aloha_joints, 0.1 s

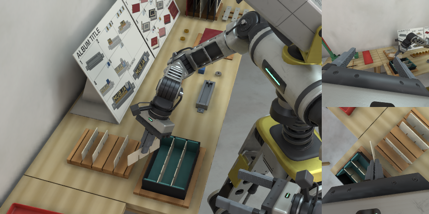R joints 37 32 -49 120 -143 94 37, 433 -98 100, 39 16 -91, 39 -92 0, 2. L joints 6 29 47 132 -78 88 -40, 356 286 357, 67 -73 -14, -74 -62 -28, 110. Torso joints 451. Base. Camera 687 748 1051, -25 -71 -66, -95 31 4
[0.103, 0.510, 0.827, 2.310, -1.369, 1.532, -0.698, 1.00, 0.648, 0.551, -0.857, 2.090, -2.498, 1.647, 0.641, 0.01, 0.451, 0.000, 0.000, 0.000]

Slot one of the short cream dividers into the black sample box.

[0.103, 0.509, 0.827, 2.310, -1.369, 1.532, -0.699, 1.00, 0.683, 0.493, -0.944, 2.098, -2.586, 1.727, 0.880, 0.00, 0.451, 0.000, 0.000, 0.000]
